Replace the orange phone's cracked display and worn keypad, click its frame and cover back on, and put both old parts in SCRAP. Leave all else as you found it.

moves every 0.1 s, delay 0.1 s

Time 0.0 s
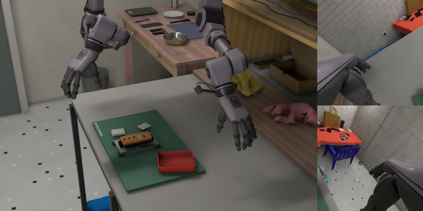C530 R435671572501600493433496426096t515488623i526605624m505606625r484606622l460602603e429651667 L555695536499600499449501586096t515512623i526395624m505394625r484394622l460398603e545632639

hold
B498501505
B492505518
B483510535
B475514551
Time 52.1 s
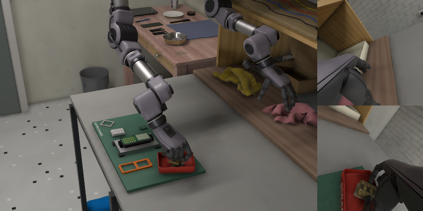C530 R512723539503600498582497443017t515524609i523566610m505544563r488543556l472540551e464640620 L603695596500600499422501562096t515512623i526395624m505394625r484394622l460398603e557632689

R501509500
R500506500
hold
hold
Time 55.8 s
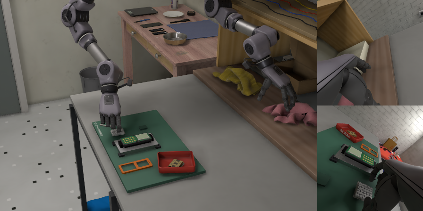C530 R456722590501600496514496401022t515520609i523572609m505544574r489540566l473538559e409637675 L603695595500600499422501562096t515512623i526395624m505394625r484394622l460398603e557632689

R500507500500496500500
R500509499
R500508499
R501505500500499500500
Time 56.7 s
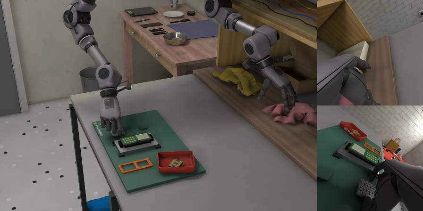C530 R456726590501600497518496402022t515521609i523571609m505544574r489540566l473538559e411639674 L603695595500600499422501562096t515512623i526395624m505394625r484394622l460398603e557632689

hold
Ri499495500
Rt500498500i500499500
Rt501501499i500497499m500500499r500500499l500500499
R500499500t501503498i500497498m500500497r500500497l500500497
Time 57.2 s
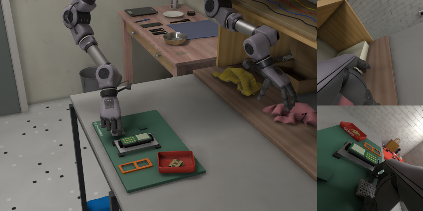C530 R456726590501600497518496402017t515523609i523567610m505544574r489540566l473538559e411639674 L603695595500600499422501562096t515512623i526395624m505394625r484394622l460398603e557632689

R500492500t501504498i500496498
R501483498t500505499i499495499m500500497r500500497l500500498
R504473491i499494498m500500497r500500497l500500498
R509467483500499500500t501506499i500493498m500500497l500500498
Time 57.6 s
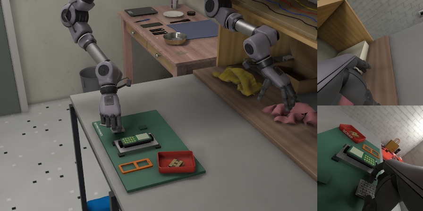C530 R457717588501600496518496402017t515524609i523567610m505544569r489540561l473538556e408636673 L603695596500600499422501562096t515512623i526395624m505394625r484394622l460398603e557632689

R516475472500497500500m500500497r500500497l500500498
R521487463500496500500
R523498459500496500500t501507498m500500497r500501497l500501498
R520504463500496500500
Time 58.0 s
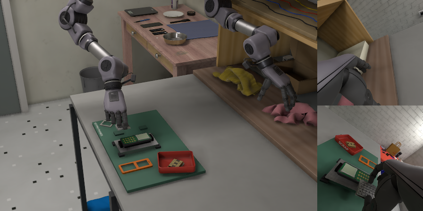C530 R465712575501600497523497403017t515524609i523567610m505544567r489540558l473538554e412639662 L603695595500600498422501562096t515512623i526395624m505394625r484394622l460398603e557632689

R514510475m500500497l500501498
R507514488r500501499l500501498
R502511497
Rm500501499r500501499l500501499
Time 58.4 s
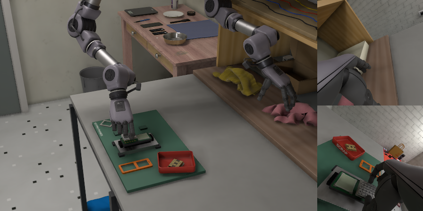C530 R469717568501600497525497403017t515524609i523567610m505544564r488542556l472540551e420644658 L603695596500600499422501562096t515512623i526395624m505394625r484394622l460398603e557632689

hold
hold
R500502500501500498500
R499505500502500497500
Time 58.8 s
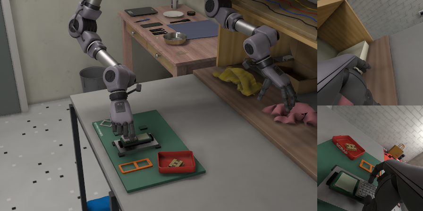C530 R469717568502600497525497403017t515524609i523567610m505545563r488542556l472540551e419644658 L603695596500600499422501562096t515512623i526395624m505394625r484394622l460398603e557632689

R499506499502500497500
R500505499502500498500
R500503499
hold
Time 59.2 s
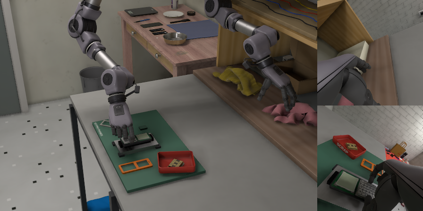C530 R469719568505600500525499403017t515524609i523567610m505545563r488542556l472540551e420643656 L603695596500600499422501562096t515512623i526395624m505394625r484394622l460398603e557632689

hold
Rt501503499i500496498
Rt499500500i500499500
Rt500499500i500501500
hold
Rt500498500i500502500
Rt500498500i500502500
Rt500495500i500506500m500500501r500500501l500500501
Rm500499505r500499505l500499504
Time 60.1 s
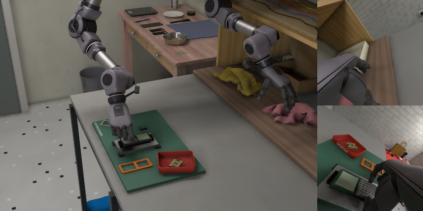C530 R469719568505600500525499403022t515520609i523570610m505545563r488542556l472540551e420644656 L603695596500600499422501562096t515512623i526395624m505394625r484394622l460398603e557632689

Rt500498500m500500506r500498506l500499504
Rm500500506r500498506l500499505
R500495501t501501500m500500505r500499505l500499504
R500487502500501500500m500499505l500499504
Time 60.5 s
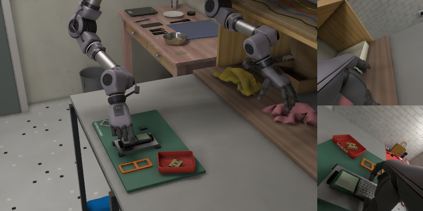C530 R469719568505600500525499403026t515518609i523574610m505544571r489540564l473539557e419643656 L603695596500600499422501562096t515512623i526395624m505394625r484394622l460398603e557632689

R494483510500505500500r500500502
R486484524500511501500l500499501
R479489536500517501500r500500501
R477495542499520501500
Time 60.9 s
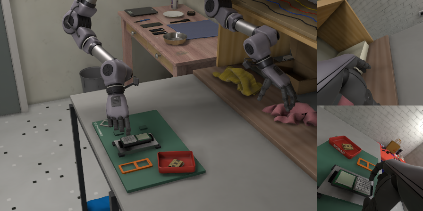C530 R464712577504600499510499401025t516519609i523574610m505544574r489540566l473537559e412639664 L603695596500600499422501562096t515512623i526395624m505394625r484394622l460398603e557632689

R476499544499521502500
R476501544500521502500
R475502543500521501500
R475503543500520501500
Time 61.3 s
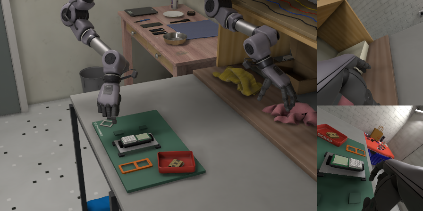C530 R453712595502600497479497402025t516519609i523574610m505544574r489540566l473537559e408636680 L603695595500600499422501562096t515512623i526395624m505394625r484394622l460398603e557632689

R477510540500518501500
R482522533500516501500
R488528522500511501500
R494526511500505501500
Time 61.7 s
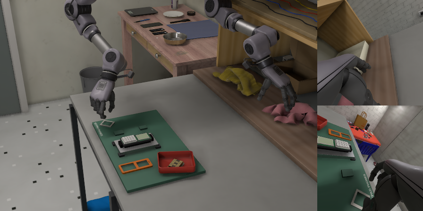C530 R444720609500600496457497410025t516519609i523574610m505544574r489540566l473537559e412635692 L603695596500600499422501562096t515512623i526395624m505394625r484394622l460398603e557632689

R498517502
R500508500
hold
hold
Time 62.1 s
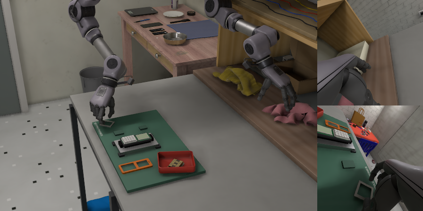C530 R444724610499600496456496410025t516519609i523574610m505544574r489540566l473537559e414636691 L603695595500600499422501562096t515512623i526395624m505394625r484394622l460398603e557632689

R500500500
R500503500
R500507500
R501509499
R500509499
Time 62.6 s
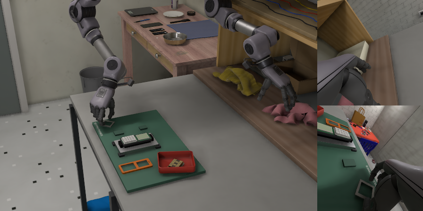C530 R444727610499600497456496410025t516519609i523574610m505544574r489540566l473537559e415637691 L603695596500600499422501562096t515512623i526395624m505394625r484394622l460398603e557632689

R500506500
hold
R500501500
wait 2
Rt500504500i500496499
Rt500505500i500494499
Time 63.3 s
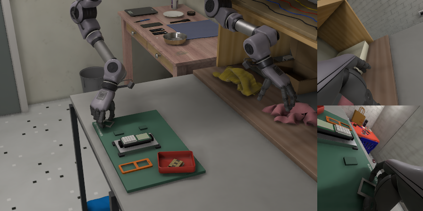C530 R444728610499600497456497410024t516519608i523573610m505544574r489540566l473537559e415638690 L603695596500600499422501562096t515512623i526395624m505394625r484394622l460398603e557632689

Rt500505500
Rt500500499i500499500
Rt500503499i500497499m500500499r500500499l500500499
Rm500500497r500500497l500500498
R500495500t501505500i500496499l500500497
R500485500m500500497r500500497
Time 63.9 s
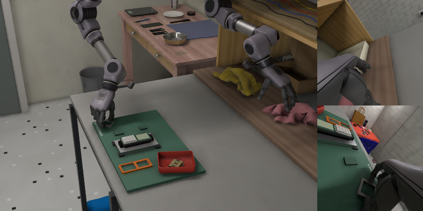C530 R444727610499600496456496410020t515521608i523570609m505544572r489540564l473537557e415638691 L603695596500600499422501562096t515512623i526395624m505394625r484394622l460398603e557632689

R503474497500498500500t501505499i500495498m500500497r500500497l500500498
R509463490500495500500t500506499i499494498m500500497r500500497l500500498
R519465480500490500500
R528479470500484500500t501506498m500500497r500501497l500501498
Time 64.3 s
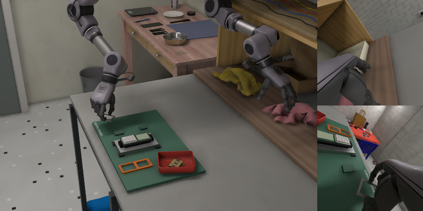C530 R446716607499600496461496408020t515522609i523570610m505544568r489540560l473537555e411635690 L603695596500600499422501562096t515512623i526395624m505394625r484394622l460398603e557632689

R536491463500480500500
R538497461500479500500m500500497r500501498l500501498
R537499461500479500500
R537499461500479500500m500501498r500501498l500501498
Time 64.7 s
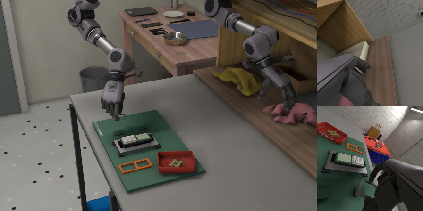C530 R462712592500600497489497401020t515522609i523570610m505544565r488541558l473538553e417642678 L603695595500600499422501562096t515512623i526395624m505394625r484394622l460398603e557632689

R537500461500479500500
R537502462499479500500
R529508470499483500500
R517515482500490499500
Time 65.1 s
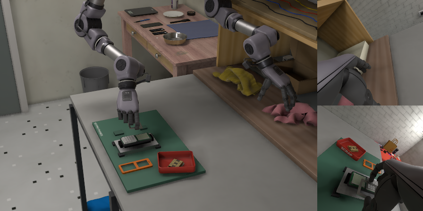C530 R478713576501600496519496402021t515522609i523570610m505545564r488542556l472539551e427647665 L603695595500600498422501562096t515512623i526395624m505394625r484394622l460398603e557632689

R506515494500496499500
hold
R500502500
R500500500
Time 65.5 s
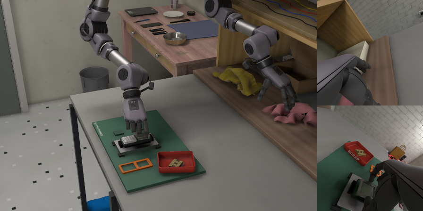C530 R481717573502600496525496403021t515522609i523570610m505545564r488542556l472539551e429648663 L603695595500600499422501562096t515512623i526395624m505394625r484394622l460398603e557632689

hold
R500500501501500499500
R500501500501500498500
R499502500501500496500
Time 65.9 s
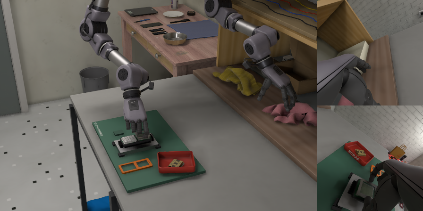C530 R481718573503600497525497403021t515522609i523570610m505545564r488542556l472539551e429648663 L603695596500600499422501562096t515512623i526395624m505394625r484394622l460398603e557632689

R500504500502499494500
R499504500502499494500
R500504499502500496500
R500503500501500498500
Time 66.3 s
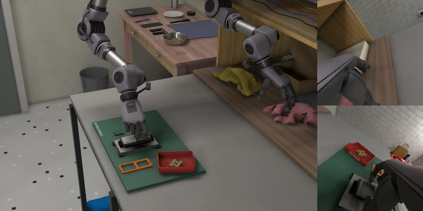C530 R481719573511599500526497403021t515522608i523570610m505545564r488542556l472539551e427647662 L603695595500600499422501562096t515512623i526395624m505394625r484394622l460398603e557632689

hold
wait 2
Rt501503499i500497499
Rt501500500i500499500
Rt500499500i500501500
